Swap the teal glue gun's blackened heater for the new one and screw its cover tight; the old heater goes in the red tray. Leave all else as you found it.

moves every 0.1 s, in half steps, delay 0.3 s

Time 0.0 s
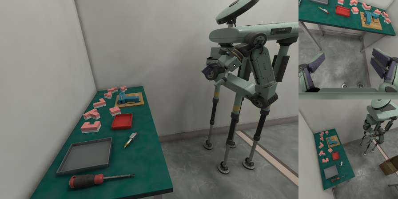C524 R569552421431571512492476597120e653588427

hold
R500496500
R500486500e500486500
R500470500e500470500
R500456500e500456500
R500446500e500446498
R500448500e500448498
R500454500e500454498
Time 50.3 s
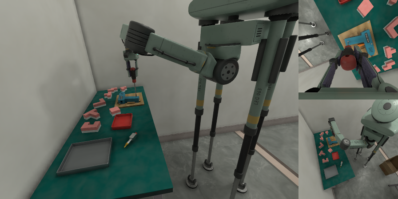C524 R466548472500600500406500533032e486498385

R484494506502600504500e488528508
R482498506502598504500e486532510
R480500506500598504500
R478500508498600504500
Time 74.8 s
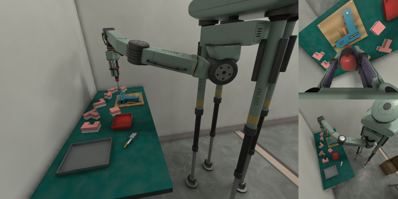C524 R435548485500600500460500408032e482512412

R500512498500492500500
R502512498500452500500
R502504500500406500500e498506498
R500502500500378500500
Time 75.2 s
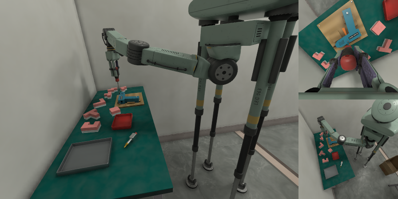C524 R435550485500600500462500407032e482512411

R500502502500376498500
R500502500500374500500
R500502502500372500500
R500502500500374500500
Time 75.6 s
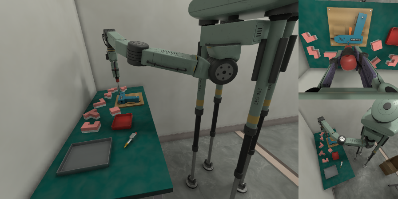C524 R435550485500600500525500403032e482513411

R500502502500374500500
R500502500500376500500
R498502500500374500500
R498502500500376500500
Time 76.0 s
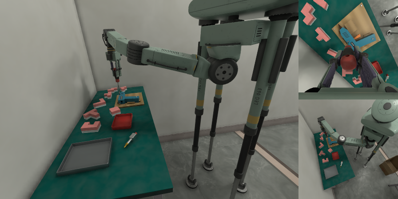C524 R435550485500600500592500460032e482512411

R498502500500374500500
R500502500500374500500
R498502500500376500500
R498502500500372500500e500502502
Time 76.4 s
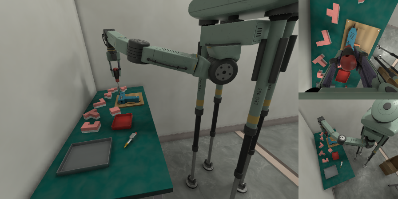C524 R435550485500600500588500547032e482510411

R498502500500376500500
R500504500500374500500
R500504500500376500500
R500504498500374500500
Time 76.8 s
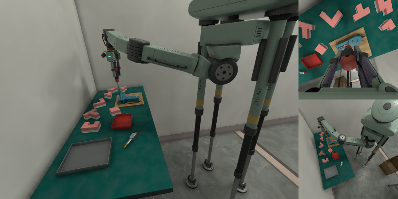C524 R434550485500600500507500600032e483510412

R500504498500374500500
R500504498500376500500
R500502500500382500500
R500496500500426500500
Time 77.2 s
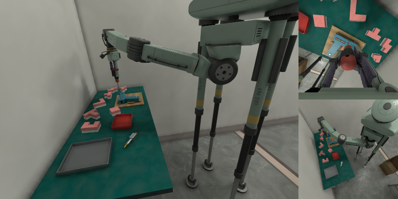C524 R434550485500600500435500576032e483508411

R500490500500476500500
R500488500500544500500
R500492500500594500500
R500498502500622500500
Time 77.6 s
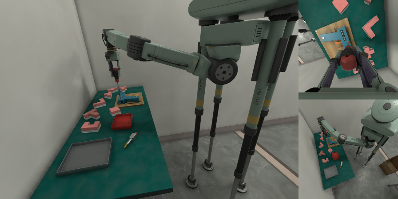C524 R435550485500600500402500520032e483507411

R500500502500626500500
R500500502500624500500
R500500502500626500500
R502500502500626500500
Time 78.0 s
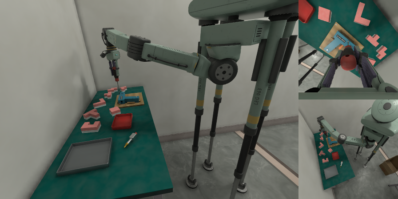C524 R434548485500600500435500576032e483507411

R502500500500626500500
R500500500500626500500
R500500500500624500500
R502498500500626500500
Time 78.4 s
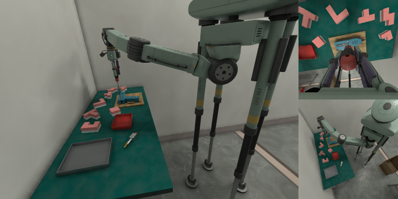C524 R435548485500600500519500598032e483508412

R502498500500626500500
R502500500500626500500
R502500500500626500500
R500500498500626500500
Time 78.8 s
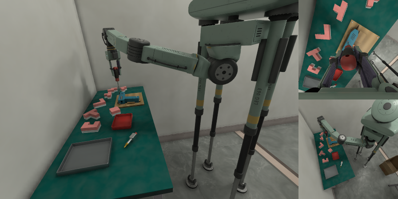C524 R435548485500600500588500547032e483510412

R500500498500624500500
R500500498500624500500
R500500500500626500500
R500500498500626500500
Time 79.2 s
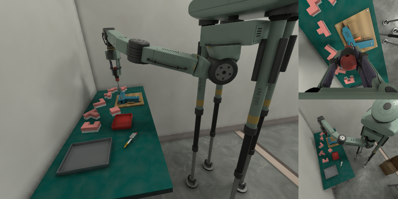C524 R435548485500600500592500461032e482510412

R500500498500626500500
R498498498500626500500
R498498500500618500500
R500500500500576500500
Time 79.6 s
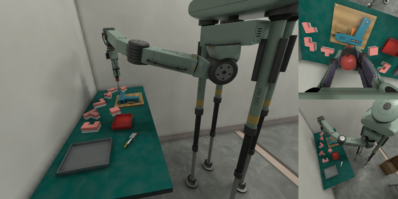C524 R435548485500600500527500404032e482511411

R502500500500528500500
R500500500500506500500
hold
hold
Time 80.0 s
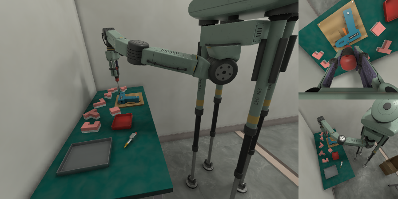C524 R435548485500600500461500408032e482512411

R500506500
R500512500500492500500
R500510500500452500500e498510498
R502504500500408500500e498506500
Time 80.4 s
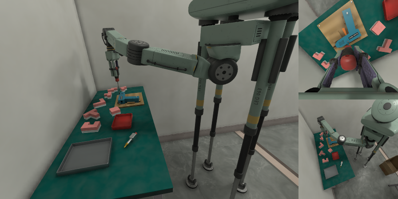C524 R435548485500600500460500408032e482512411

R502502500500382500500
R500502500500378500500
R500502500500376498500
R500502502500378500500
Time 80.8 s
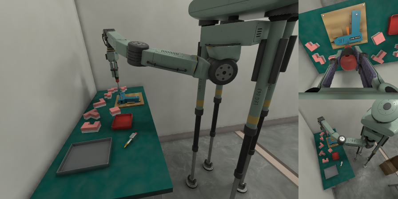C524 R435550485500600500502500400032e482513411

R500502502500376500500
R500502502500380500500
R500502500500378500500
R500502500500376500500
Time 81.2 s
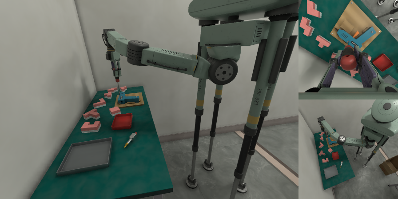C524 R435550485500600500578500438032e482512411

R498502500500378498500
R498502500500380498500
R498502500500378500500e500502500
R500502500500380500500
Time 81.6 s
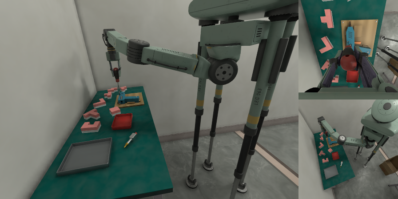C524 R435550485499600500598500520032e482511411

R498502500500376500500
R498502500500376500500
R498502500500380500500
R498502500500378500500
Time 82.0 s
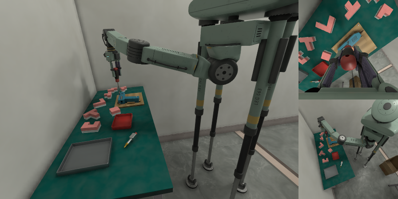C524 R435550485500600500548500588032e482511411

R500502498500378500500
R500502498500378500500
R500502498500378500500
R500502498500380498500
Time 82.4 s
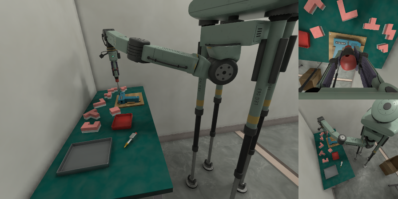C524 R434550485500600500464500593032e483509411

R500502498500376500500
R500502498500384500500
R500502500500428500500
R500502500500470498500
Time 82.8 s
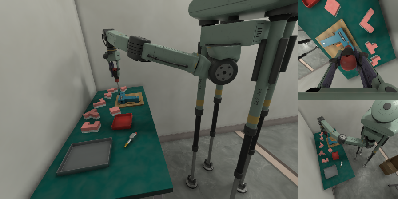C524 R435550485500600500405500532032e483507411

hold
hold
R500478500
R502456494500502500500
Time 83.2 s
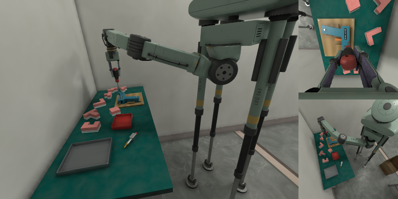C524 R435550484500600500401500488032e484506410

R516450466504510506500
R534462432508518514500e498478380
R546482404512524518500
R552496394510528520500
